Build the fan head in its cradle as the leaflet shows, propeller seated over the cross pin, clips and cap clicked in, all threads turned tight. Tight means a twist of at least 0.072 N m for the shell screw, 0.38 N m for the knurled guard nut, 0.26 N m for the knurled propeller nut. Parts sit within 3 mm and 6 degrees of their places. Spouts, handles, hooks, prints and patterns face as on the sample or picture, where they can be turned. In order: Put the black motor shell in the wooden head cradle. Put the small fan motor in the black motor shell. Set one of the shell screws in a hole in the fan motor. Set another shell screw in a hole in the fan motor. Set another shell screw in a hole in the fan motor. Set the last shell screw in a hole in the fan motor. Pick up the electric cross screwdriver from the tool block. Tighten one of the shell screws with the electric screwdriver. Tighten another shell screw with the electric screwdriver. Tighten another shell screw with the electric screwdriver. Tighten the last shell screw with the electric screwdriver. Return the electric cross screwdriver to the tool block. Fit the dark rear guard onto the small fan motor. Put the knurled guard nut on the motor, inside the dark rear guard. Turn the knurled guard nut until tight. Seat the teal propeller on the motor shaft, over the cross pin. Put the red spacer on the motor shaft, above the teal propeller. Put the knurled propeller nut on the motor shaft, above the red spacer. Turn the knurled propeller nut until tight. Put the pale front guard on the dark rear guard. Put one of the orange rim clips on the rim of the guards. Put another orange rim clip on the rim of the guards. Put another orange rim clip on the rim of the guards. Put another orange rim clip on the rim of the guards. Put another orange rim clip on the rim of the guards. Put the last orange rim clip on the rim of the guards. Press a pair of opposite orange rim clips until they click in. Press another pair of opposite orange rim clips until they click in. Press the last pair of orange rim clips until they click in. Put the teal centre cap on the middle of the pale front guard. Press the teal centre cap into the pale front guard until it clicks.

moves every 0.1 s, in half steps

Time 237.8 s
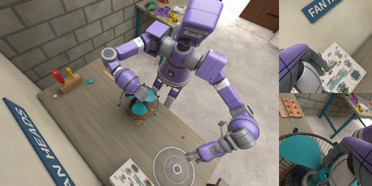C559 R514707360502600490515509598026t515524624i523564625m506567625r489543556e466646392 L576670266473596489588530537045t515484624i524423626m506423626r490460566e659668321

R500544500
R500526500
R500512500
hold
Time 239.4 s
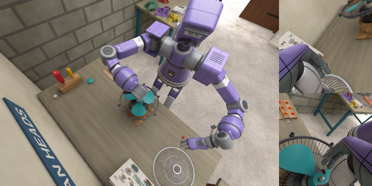C559 R513700360501600491526509596043t515517624i523576625m506575625r490541562e464644394 L590717286487599499599513503031t515476624i524430626m506430626r490460566e668680337

R469464495502540500500t500501500r501499505 L540588553500522488500
R465468495502542500500i500499500 L541586555500520488500
R463472495502540500500e485482533 L540584553500520488500
R463474493502540500500 L540584553501522490500
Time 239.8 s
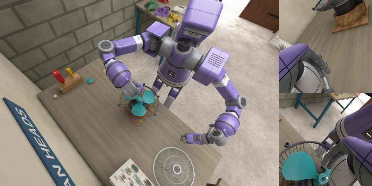C559 R505694359498600492552508585042t515518624i523575625m506575625r490540566e461641401 L598735297495600501599506488031t515476624i524430626m506430626r490460566e671683345

R461476494502540500500 L538584551499522490500
R459476494502540500500 L530576540499518490500
R459476494502540500500 L520562527499514492500
R459478494502540500500 L510536513
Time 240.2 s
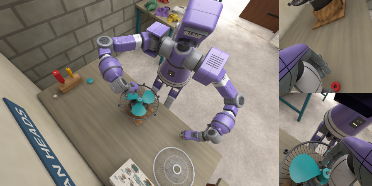C559 R497689358497600494574506567042t515518624i523575625m506575625r490540566e458639408 L604749304500600500597500476031t515476624i524430626m506430626r490460566e672685350

R458478492500540500500 L505514505
R459478494500540500500e493486531
R459478494500540500500
R459478494502540500500
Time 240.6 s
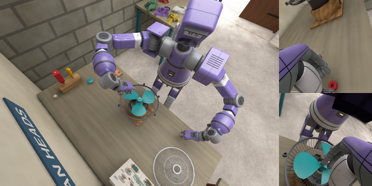C559 R489684357496600496590506543042t515518624i523575625m506575625r490540566e457637415 L604750304500600500597500476031t515476624i524430626m506430626r490460566e672686351

R459480494502540500500
R456478492502540498500
R456478492500540498500
R459480494500540500500
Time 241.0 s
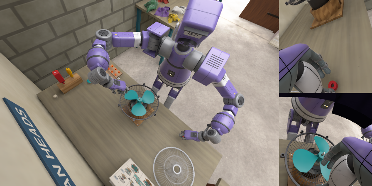C559 R480680355496600498599504517042t515518624i523575625m506575625r490540566e456636420 L604750304500600500597500476031t515476624i524430626m506430626r490460566e672686351

R457480494500540500500e498488527
R457480494500540500500
R457480494500540498500
R457482494500540498500
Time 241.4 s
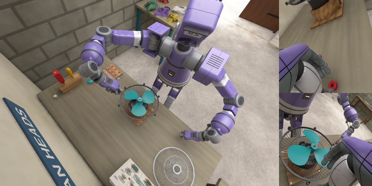C559 R471676354496600499599503488042t515518624i523575625m506575625r490540566e455635425 L604750304500600500597500476031t515476624i524430626m506430626r490460566e672686351

R457480494500540498500
R456480492500540500500
R456482492500540500500
R457482494500540500500
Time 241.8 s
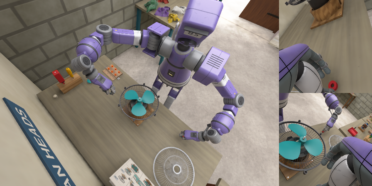C559 R462672353497600500592503460042t515518624i523575625m506575625r490540566e455634428 L604750304500600500597500476031t515476624i524430626m506430626r490460566e672686351

R457482494500540498500
R457482494500540498500e500490516
R454484493500540498500e503488518
R455484495500540500500
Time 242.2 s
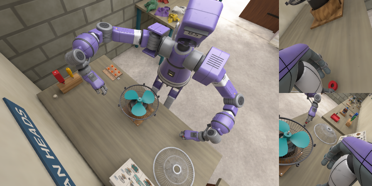C559 R453669352499600501577501436042t515518624i523575625m506575625r490540566e455633432 L604750304500600500597500476031t515476624i524430626m506430626r490460566e672686351

R457484494498540500500
R454486493498540500500
R457488494498538498500
R455492495500540498500
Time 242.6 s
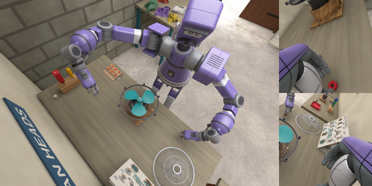C559 R444666350500600500556500417042t515518624i523575625m506575625r490540566e455632434 L604750304500600500597500476031t515476624i524430626m506430626r490460566e672686351

R459500496500536500500
R475502496498524500500
hold
hold
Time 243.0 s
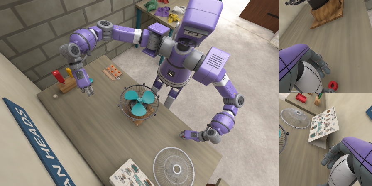C559 R440666350500600500543500410042t515518624i523575625m506575625r490540566e455632435 L604750304500600500597500476031t515476624i524430626m506430626r490460566e672686351

R500500500
L500502500
L496516499
L494532499
L496534499
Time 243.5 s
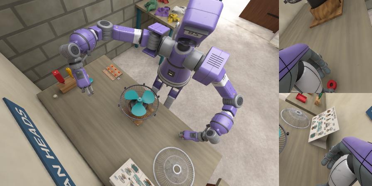C559 R439666350500600500544500410042t515518624i523575625m506575625r490540566e455632435 L604753304500600500597500476031t515476624i524430626m506430626r490460566e670687350

L498530500
L500516500
hold
hold
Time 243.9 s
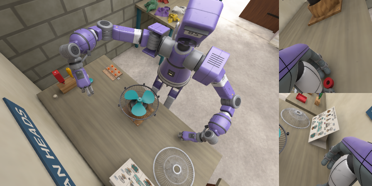C559 R439666350500600500544500410042t515518624i523575625m506575625r490540566e455632435 L603757304500600500597500476031t515476624i524430625m506430625r490460566e669689351

Lt500498500i500503500m500503500
Lt500496500i500505500m500505500
Li500506500
Lt500496501i500506500m500505500
Li500506500m500505500
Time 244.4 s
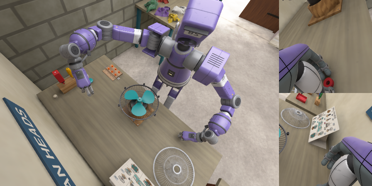C559 R439666350500600500544500410042t515518624i523575625m506575625r490540566e455632435 L603756304500600500597500476022t515472624i524434626m506435625r490460566e669689351

L502504500t500496500i500507500m500505500
Lt500495500i500507500m500505500
L500504500500502500500t500499500i500507500m500501500
Lt500498499i499505499m500501499
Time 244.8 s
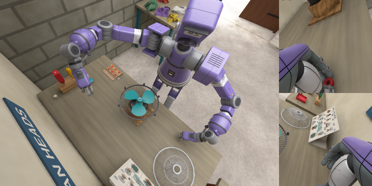C559 R439666350500600500544500410042t515518624i523575625m506575625r490540566e455632435 L603756304500600500597500476016t516471625i524440627m506440626r490460566e669689351

Lt500494498m500502498r500500498
L502502502i499502498r500500497
L502484500i499503499m500503500
L498460500r500500497
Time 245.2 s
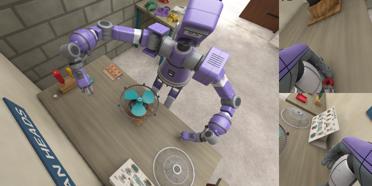C559 R440666350500600500544500410042t515518624i523575625m506575625r490540566e455632435 L603756304500600500597500476015t515470625i524440626m506440625r490460564e669689350

L481436497500504500500
L465426495500506500500
L453418495500508500500
L451416497500510500500
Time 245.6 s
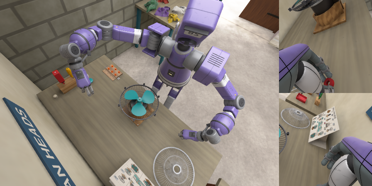C559 R439666350500600500544500410042t515518624i523575625m506575625r490540566e455632435 L597741303500600500596500472015t515471625i524440626m506440626r490460562e670684345

L450416501500510500500
L450416503500508500500
L457428508502506500500
L467444507502506500500
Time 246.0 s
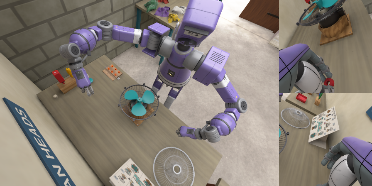C559 R439666350500600500544500410042t515518624i523575625m506575625r490540566e455632435 L588725304501600500594499467015t515471625i524440626m506440626r490460562e667681337

L482470505
hold
hold
L500500500
L500500500 B499499499
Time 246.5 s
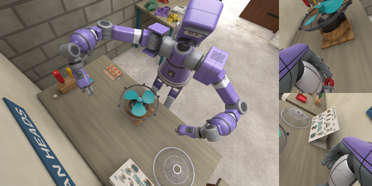C559 R440666350500600500544500410042t515518624i523575625m506575625r490540566e455632435 L586721305501600500594499465015t515471625i524440626m506440626r490460562e666680335

B492495489
B481487473
B468480455
B461475446
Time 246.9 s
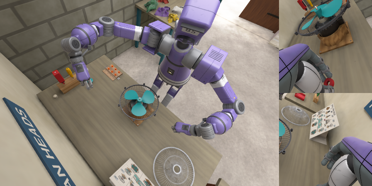C559 R437666360500600500539500408042t515518624i523575625m506575625r490540566e457632451 L581721309501600501592500461015t515471625i524440626m506440626r490460562e661680337

B461476448
B470480458
R503502493502500500500 B484490478
L501504490500500502500
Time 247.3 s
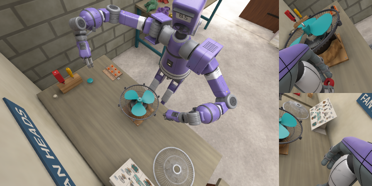C559 R432666401500600499526499403042t515518624i523575625m506575625r490540566e464632481 L567720329501600500586499448015t515471625i524440626m506440626r490460562e652680343

hold
hold
hold
hold
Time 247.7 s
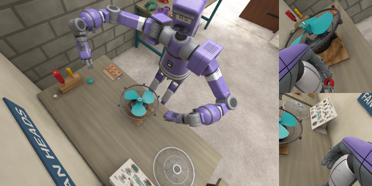C559 R432666398500600500526500404042t515518624i523575625m506575625r490540566e463632480 L568721327500600500586500448015t515471625i524440626m506440626r490460562e652680343

hold
hold
L489474506
L476446516
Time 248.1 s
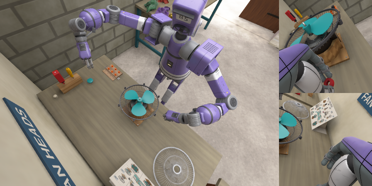C559 R432666398500600500526500404042t515518624i523575625m506575625r490540566e463632480 L567719328500600500586500448015t515471625i524440626m506440626r490460562e652680342

L452434529
L431440541500500502500
L418450549
L415460551
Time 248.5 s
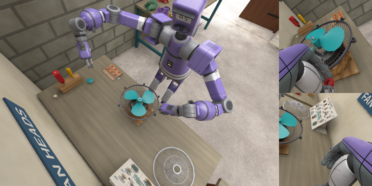C559 R432666399500600500526500404042t515518624i523575625m506575625r490540566e463632480 L557708334500600500586500448015t515471625i524440626m506440626r490460562e641681336

L411466554500498502500
L409470556
L409474556
L407478556500500502500
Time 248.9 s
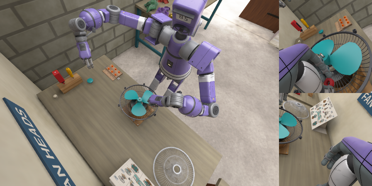C559 R432666399500600500526500404042t515518624i523575625m506575625r490540566e464632480 L539701345499600500586500449015t515471625i524440626m506440626r490460562e620687332

L409486554
L411492556e399518513
L428506545498500502500e422518520
L446518534e452518519
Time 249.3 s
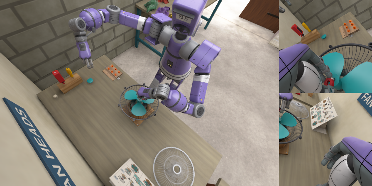C559 R432666399500600500526500404042t515518624i523575625m506575625r490540566e464632480 L519699357499600499586501449015t515471625i524440626m506440626r490460562e600690334

L474518518
L491508505
hold
hold
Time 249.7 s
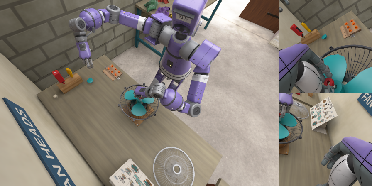C559 R432666399500600500526500404042t515518624i523575625m506575625r490540566e464632480 L515701359498600499586501449015t515471625i524440626m506440626r490460562e597691335

hold
hold
L500508500498500502500
L498518500496500503500
L498524502
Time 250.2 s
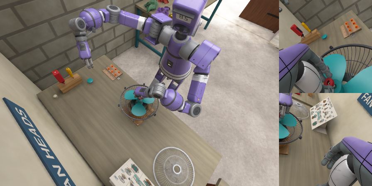C559 R432666399500600500526500404042t515518624i523575625m506575625r490540566e464632480 L515702359497600498586502449015t515471625i524440626m506440626r490460562e598692336

L500524500
L500520500
L500516500
L500508500
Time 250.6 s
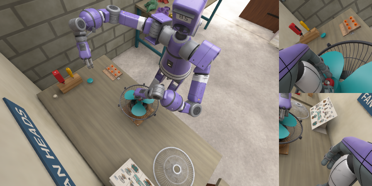C559 R432666399500600500526500404042t515518624i523575625m506575625r490540566e464632480 L515707360497600497586501449015t515471625i524441626m506440626r490460562e600694337

hold
hold
R500470500 Lt500496499i500503499m500502499
R500440500 Lt500499500i500501500m500501500
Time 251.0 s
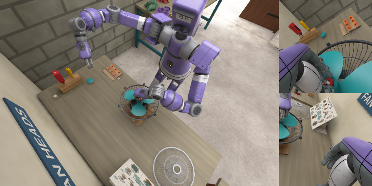C559 R432665399500600500526500404042t515518624i523575625m506575625r490540566e464631480 L515707360497600497586501449015t515471625i524441626m506440626r490460562e600694337

R500426500 Lt500501500i500499500m500499500
R500442500 Lt500501500i500498500m500498500
R500464500 Lt500502500i500498500m500498500
L500496500t500502500i500497500m500497500
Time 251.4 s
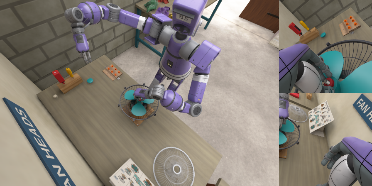C559 R432653399500600500526500404042t515518624i523575625m506575625r490540566e464627477 L515707360497600497586501449019t515473625i524439626m506439626r490460562e600694337

L500472500t500505500i499493500m500493500r500500501
L505446493500498500500t500504499i499492499m500493499r500500502
L528436468503496504500t500501499i500495499r500500503
L554442439505492507500t500499500r500500503
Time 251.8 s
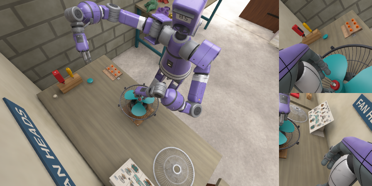C559 R432652399500600500526500404042t515518624i523575625m506575625r490540566e464627477 L517699357496600498587502450030t515476624i523431626m506432625r490460564e600690334

L571450419508488511500
L574454416508488511500
L574456414507488509500t500499500
L570456417507490509500m500501500e578476496
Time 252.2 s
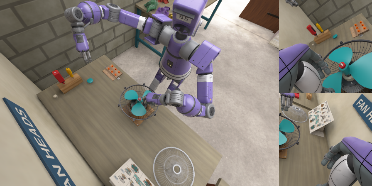C559 R432652399500600500526500404042t515518624i523575625m506575625r490540566e464627477 L531689341488599502590512458029t515475625i524431625m506431625r490460566e618685330

L572456416505490509500e573476499
L574454416506488511500e569474502
L572454416506488511500e561474503
L572452416506488511500e551474504
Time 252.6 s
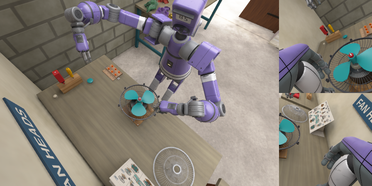C559 R432652399500600500526500404042t515518624i523575625m506575625r490540566e464628477 L546679324480598505592521466028t515475624i524431625m506432625r490460566e632680331

L572454416505488509500
L571458421505490509500
L562472430505490507500
L552486442503492508500
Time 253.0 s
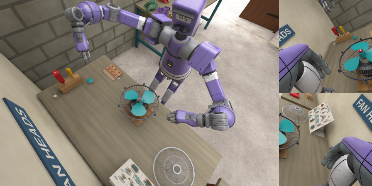C559 R432652399500600500526500404042t515518624i523575625m506575625r490540566e464628477 L560671308472596507592529474028t515475624i524431625m506432625r490460566e640675332

L529496465
hold
hold
hold
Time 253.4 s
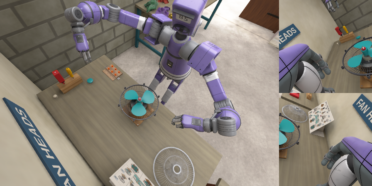C559 R432653399500600500526500404042t515518624i523575625m506575625r490540566e464628477 L563670303470595508592531475028t515475624i524431625m506432625r490460566e641675332

B500500501
B502496506
B505489516
B509481529
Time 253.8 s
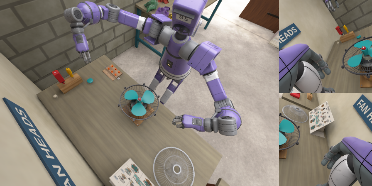C559 R432652396500600500528500404042t515518624i523575625m506575625r490540566e461628475 L565670303470595507592531477028t515475624i524431625m506432625r490460566e641675334

B513474539
B515469546
B516467550
B516467551
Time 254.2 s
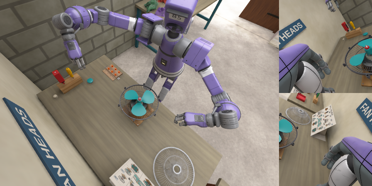C559 R425653385500600500538500408042t515518624i523575625m506575625r490540566e444628464 L567670306470595504594531487028t515475624i524431625m506432625r490460566e641675346

B515469547
B513474540
B510480532
B506487520
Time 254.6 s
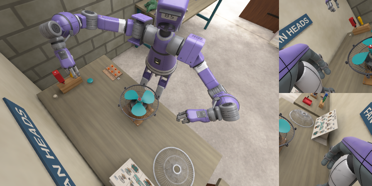C559 R420653369500600500550500413042t515518624i523575625m506575625r490540566e430628451 L571670310469595500595531499028t515475624i524431625m506432625r490460566e639675358

hold
hold
hold
hold
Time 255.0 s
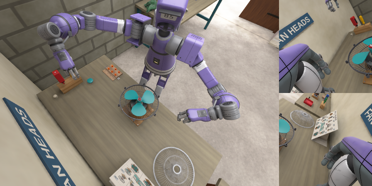C559 R420652366500600500552500414042t515518624i523575625m506575625r490540566e428628450 L572670311469595499595531502028t515475624i524431625m506432625r490460566e639675359

hold
hold
hold
hold
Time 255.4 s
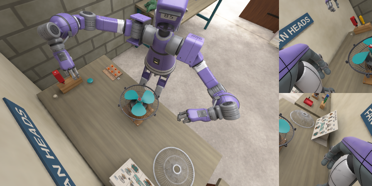C559 R420652366500600500552500414042t515518624i523575625m506575625r490540566e428628450 L572670310469595499595531502028t515475624i524431625m506432625r490460566e639675359

R500502500 L500502500
R500512498e495520495 L500510498e500508500
R500526498502500500500e490544489 L500524498502500500500e502520498
R497540496e488566486 L498538498e501534496
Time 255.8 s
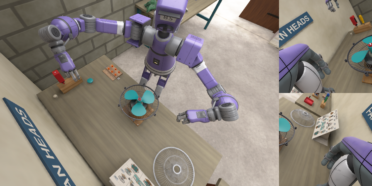C559 R420657366500600501552501414042t515518624i523575625m506575625r490540566e428632449 L572674310470595500595530502028t515475624i524431625m506432625r490460566e639677359

R498544498502500498500e486574488 L498544500502500498500e503542495
R500550500e486580490 L500550500e503550495
R500554500e487580492 L500554502e504556497
R500550500e489576492 L500550500e502556498
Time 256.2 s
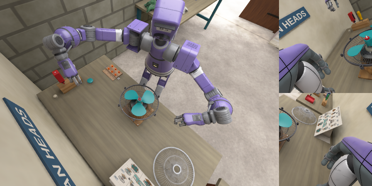C559 R419666366501600502552501414042t515518624i523575625m506575625r490540566e425648447 L572683310471596500596529502028t515475624i524431625m506432625r490460566e639687358

R502544500e491568491 L500544500e502550498
R502538502e493560493 L502538500e501544496
R500540502e493558493 L502540502e502544498
R500536502e495554493 L500536500e502542498
